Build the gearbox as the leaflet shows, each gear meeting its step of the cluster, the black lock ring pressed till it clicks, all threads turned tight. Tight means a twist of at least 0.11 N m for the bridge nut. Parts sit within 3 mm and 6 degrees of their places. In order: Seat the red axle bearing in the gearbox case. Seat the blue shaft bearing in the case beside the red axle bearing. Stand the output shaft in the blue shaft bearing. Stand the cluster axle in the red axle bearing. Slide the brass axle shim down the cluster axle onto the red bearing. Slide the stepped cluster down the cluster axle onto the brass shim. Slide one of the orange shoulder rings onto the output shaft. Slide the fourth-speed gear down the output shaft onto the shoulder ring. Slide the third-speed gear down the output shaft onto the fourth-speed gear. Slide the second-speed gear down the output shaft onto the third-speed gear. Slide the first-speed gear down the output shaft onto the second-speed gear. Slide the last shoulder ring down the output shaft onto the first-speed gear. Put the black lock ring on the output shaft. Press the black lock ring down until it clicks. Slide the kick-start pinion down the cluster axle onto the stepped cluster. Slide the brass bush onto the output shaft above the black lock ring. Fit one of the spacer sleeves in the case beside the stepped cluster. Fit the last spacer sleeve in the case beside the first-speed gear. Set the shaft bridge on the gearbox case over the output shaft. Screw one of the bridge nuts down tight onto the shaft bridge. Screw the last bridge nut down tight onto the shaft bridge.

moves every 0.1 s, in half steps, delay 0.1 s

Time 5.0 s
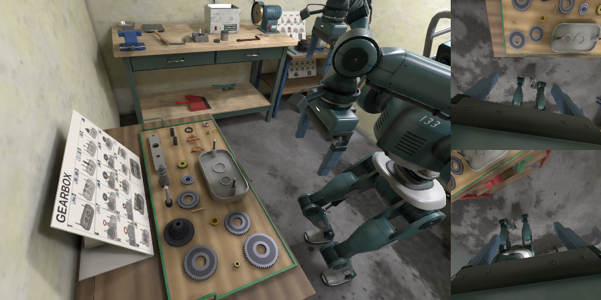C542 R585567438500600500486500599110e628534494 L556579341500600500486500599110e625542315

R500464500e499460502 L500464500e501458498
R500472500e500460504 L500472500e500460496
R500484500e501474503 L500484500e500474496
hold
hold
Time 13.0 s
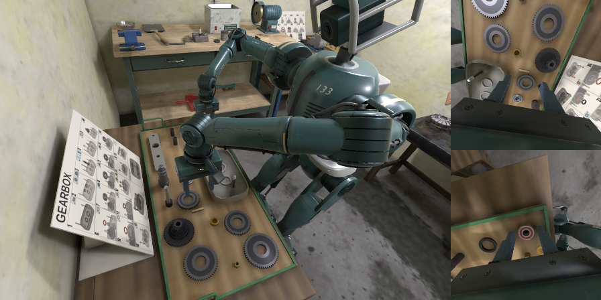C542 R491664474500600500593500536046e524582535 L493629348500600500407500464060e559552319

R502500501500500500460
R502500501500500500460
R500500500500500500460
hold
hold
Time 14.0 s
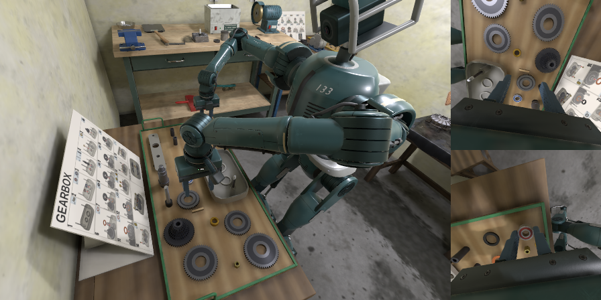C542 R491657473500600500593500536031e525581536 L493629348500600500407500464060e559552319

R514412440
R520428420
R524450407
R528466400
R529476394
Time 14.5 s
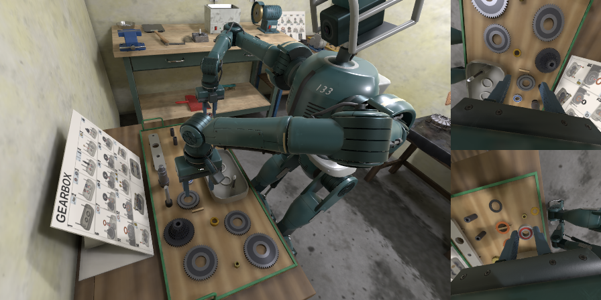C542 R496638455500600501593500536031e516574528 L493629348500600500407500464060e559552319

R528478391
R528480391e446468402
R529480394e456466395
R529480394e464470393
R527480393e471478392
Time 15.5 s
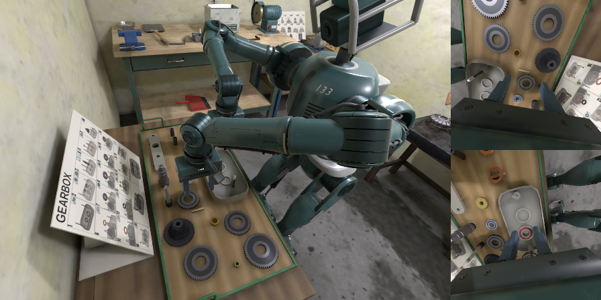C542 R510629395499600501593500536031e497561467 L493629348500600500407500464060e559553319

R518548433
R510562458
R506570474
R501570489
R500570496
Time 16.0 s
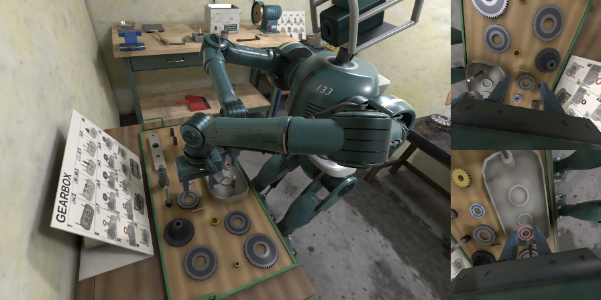C542 R513643384499600501593501536031e497568454 L493629348500600500407500464060e559553319

R500564500
R500552500
R499532502
R500510500
hold
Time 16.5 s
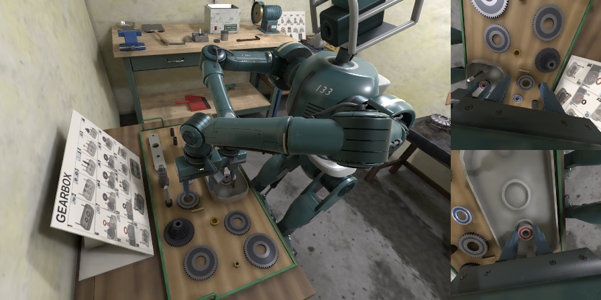C542 R513656384499600500593501536031e497576452 L493629348500600500407500464060e559553319

hold
R497500501
R496504500
R496510500
R497512501
R499510502
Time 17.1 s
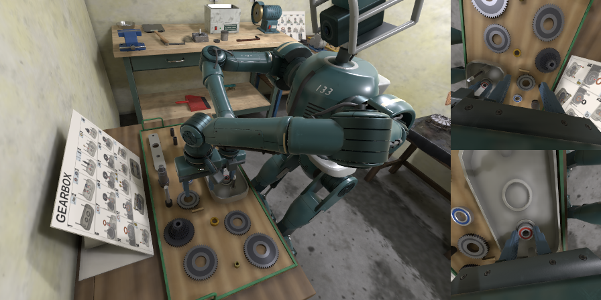C542 R512658384499600500593501536031e496577452 L493629348500600500407500464060e559553319

R500510500
R500510500
hold
hold
R500500500500500500510
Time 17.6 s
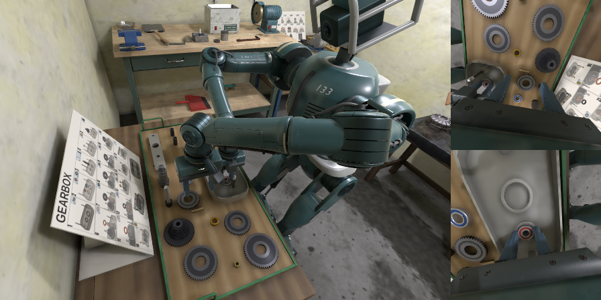C542 R512659384499600501593501536031e496578451 L493629348500600500407500464060e559553319

hold
hold
hold
R500496500
R494480504
R481460511500500500493
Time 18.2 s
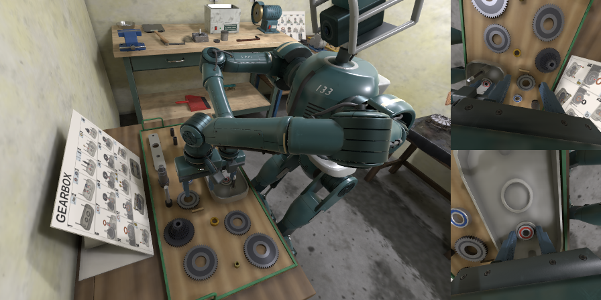C542 R512659384499600501593501536041e496578451 L493629348500600500407500464060e559553319

R456448525
R433446540
R418452548e493474564 L500500500
R411464552e496480563
R408470555
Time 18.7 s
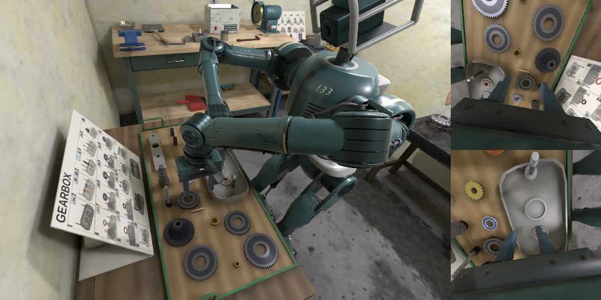C542 R500647392499600500593501536041e495572463 L493629348500600500407500464060e559553319

R408474555
R407472552
R409474553 L499502502
R408472555 L493512519
R409474553 L485524539
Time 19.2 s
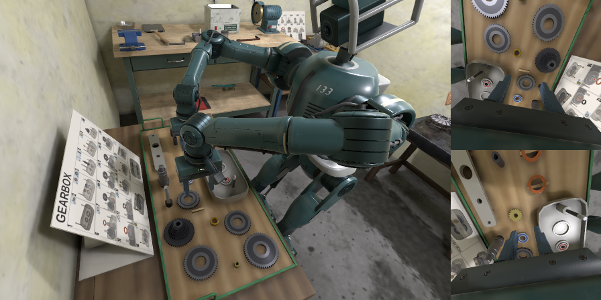C542 R475639406499600501593500536034e494570476 L493629348500600500407500464060e559553319

R409474553 L476538562
R411474554 L470548577
R408474555 L469556589
R411476552 L467554589
R428480542 L468554587500500500500
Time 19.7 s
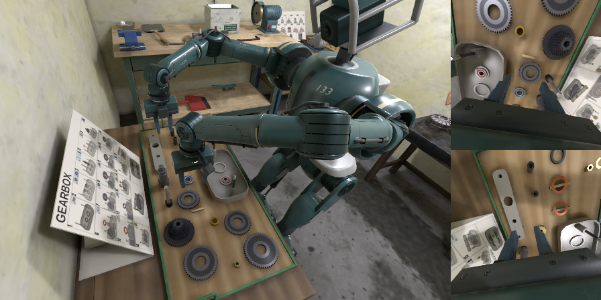C542 R449631422500600501593500536034e494571480 L486641367501600500407501464060e545561333

R447484530 L469554585
R472492515 L474544570e468536564
R491498504 L482530549e479522550
L491516527e490510529
Le496508507
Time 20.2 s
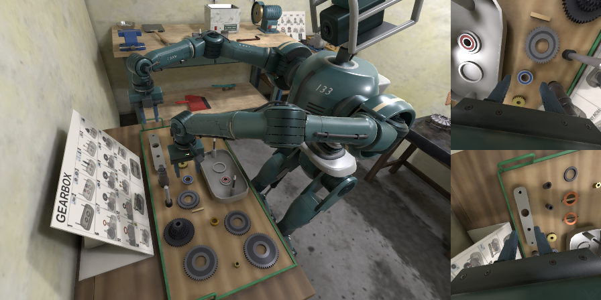C542 R440629428500600501593500536034e494572478 L479652385501600500407501464060e538570348

hold
hold
hold
hold
L498514499
L497530501
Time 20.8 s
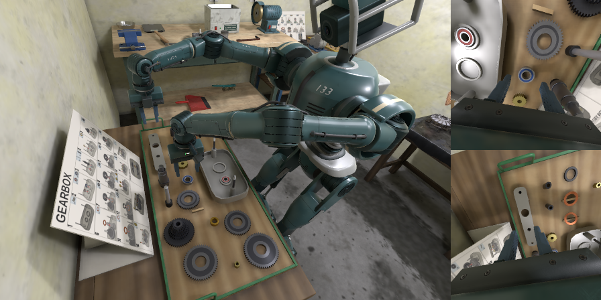C542 R440629428499600501593500536034e494572478 L479653385501600500407501464060e538570347

R500500500 L499538502
L499536502
L500530500
L500526500
hold
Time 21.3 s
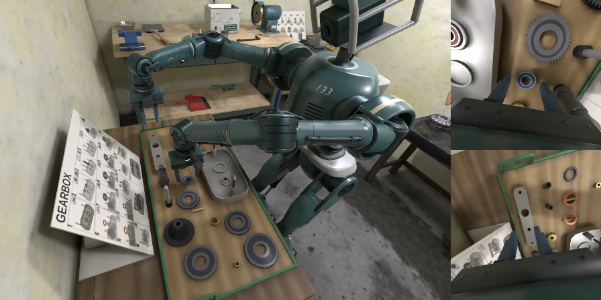C542 R440629428499600501593500536034e494572478 L479661385501600500407501464060e537576349

L500506500
L500500500
L500500500500502500460
L500500500500502500460
L500500500500500500460
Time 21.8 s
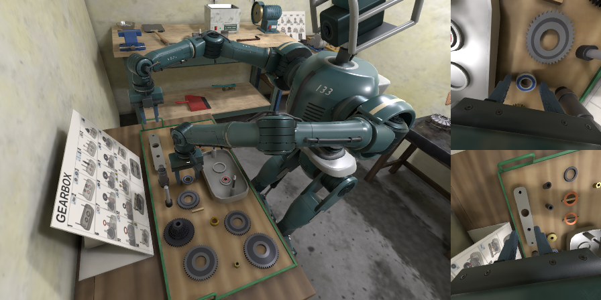C542 R440629428499600501593500536034e494572478 L479663385500600500407500464054e536577349

L500500500500500500460
L500500500500500500490
L500500500500500500490
L500500500500500500490
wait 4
L502478501
L505456503
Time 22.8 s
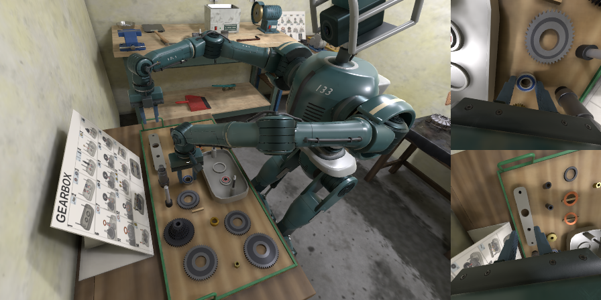C542 R440629428499600501593500536034e494572478 L479663385500600500407500464041e536577349

L527438513
L552438526
L576458536e520432487
L589486542
L594504545
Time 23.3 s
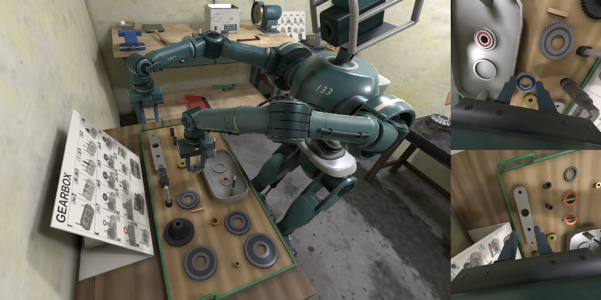C542 R440629428499600501593500536034e494572478 L489650390500600500407500464041e540563345

L588510544
L566522533
L539528520
L516520508
hold
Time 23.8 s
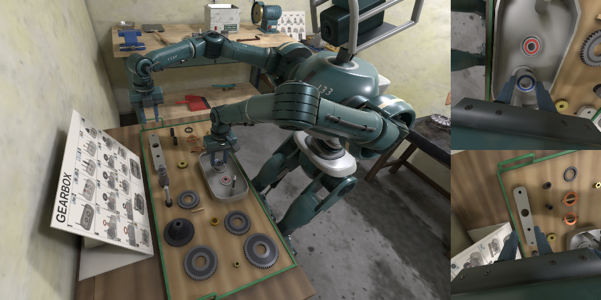C542 R440629428499600501593500536034e494572478 L508654399500600500407500464041e541557347

hold
L500500500
hold
L500504500
L500508500
L498512499502498501500
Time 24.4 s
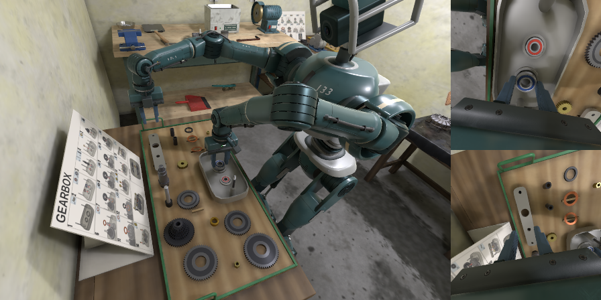C542 R440629428499600501593500536034e494572478 L508656399501600500407500464041e541558347

L498512499
L500510500500500500500
L500510500
hold
hold
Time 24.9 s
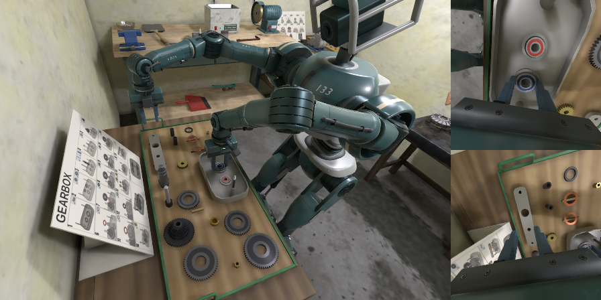C542 R440629428499600501593500536034e494572478 L508659399500600500407500464041e540560348

hold
L500500500500500500510
hold
hold
hold
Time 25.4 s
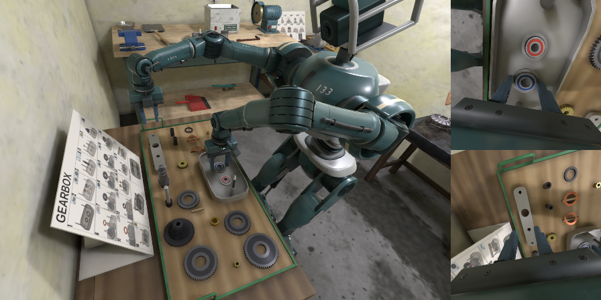C542 R440629428499600501593500536034e494572478 L508659399500600500407500464051e540560348

L498492495
L494476481
L485464459500500500480
L476460432
L470460413e529482443
L466464407
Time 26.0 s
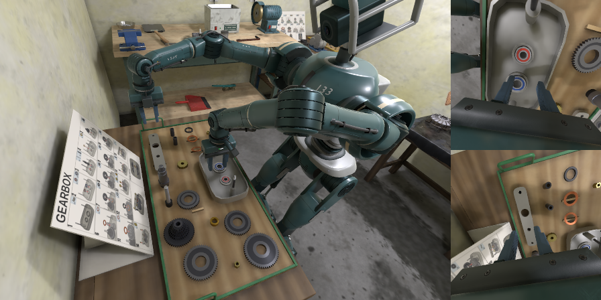C542 R440629428499600501593500536034e494572478 L505652391500600500407500464041e543557341

R504500491 L466468407
R508502475e503492486 L467470405
R518504451 L467468405
R527506428 L467470405
R534510414 L465470404
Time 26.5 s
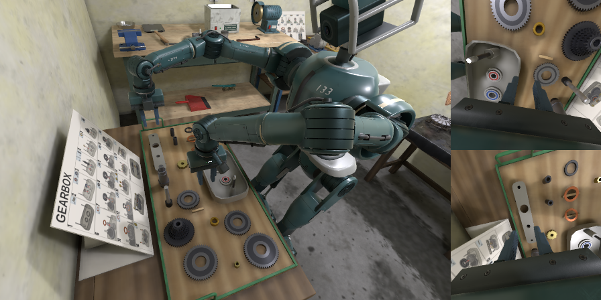C542 R441629422499600501593500536034e494571475 L496643366500600501407501464031e551556327

R533510411 L466470407
R534510410 L465468404
R534508410 L467470405
R534508410 L467470405
R533508411 L466470407
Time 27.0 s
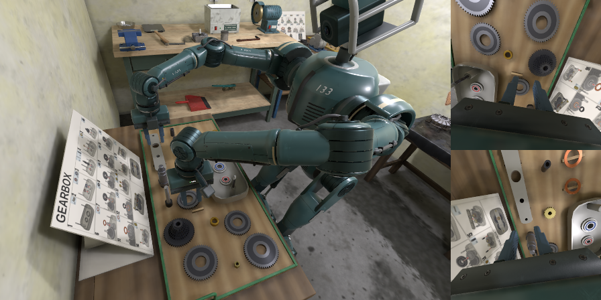C542 R450631399499600501593500536034e496572458 L487635341500600501407501464031e556559319

R530508423 L470474418
R522506442 L476480436
R514504462 L486486462
L493494483
hold
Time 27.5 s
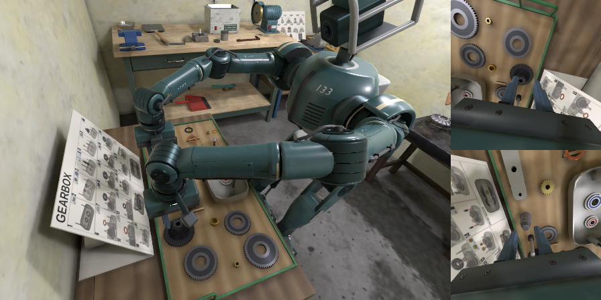C542 R457633381499600501593501536034e500575441 L480629322500600501407501464031e555563318

hold
hold
hold
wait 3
R497516501
R497532501
